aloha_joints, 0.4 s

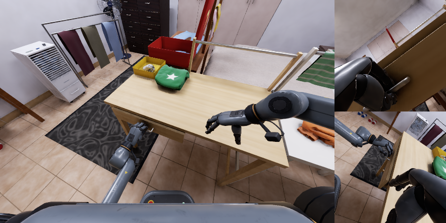R joints 118 119 -135 132 -71 47 144, 354 -225 889, -12 -7 -99, 54 83 -13, 96, tips 17 -13 122, 29 104 124, 6 107 125, -18 107 121. L joints -21 11 -18 95 -25 24 29, 502 136 695, 74 -36 -57, -52 23 -82, 0, tips 16 -39 122, 24 -53 123, 6 -54 122, -13 -54 121. Torso joints 560. Base. Head 0 50. Camera 128 1 1311, 64 0 -77, 0 -100 0
[-0.374, 0.192, -0.322, 1.652, -0.444, 0.412, 0.512, 0.00, 0.016, -0.039, 0.122, 0.024, -0.053, 0.123, 0.006, -0.054, 0.122, -0.013, -0.054, 0.121, 2.055, 2.074, -2.356, 2.312, -1.230, 0.825, 2.520, 1.00, 0.017, -0.013, 0.122, 0.029, 0.104, 0.124, 0.006, 0.107, 0.125, -0.018, 0.107, 0.121, 0.560, 0.000, 0.000, 0.000, -0.001, 0.872]

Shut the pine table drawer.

[-0.358, 0.187, -0.323, 1.638, -0.443, 0.411, 0.509, 0.00, 0.016, -0.038, 0.122, 0.024, -0.052, 0.122, 0.006, -0.054, 0.122, -0.013, -0.054, 0.121, 2.054, 2.072, -2.357, 2.311, -1.229, 0.824, 2.519, 1.00, 0.017, -0.013, 0.122, 0.030, 0.106, 0.124, 0.006, 0.107, 0.125, -0.018, 0.107, 0.121, 0.560, 0.000, 0.000, 0.000, 0.000, 0.872]
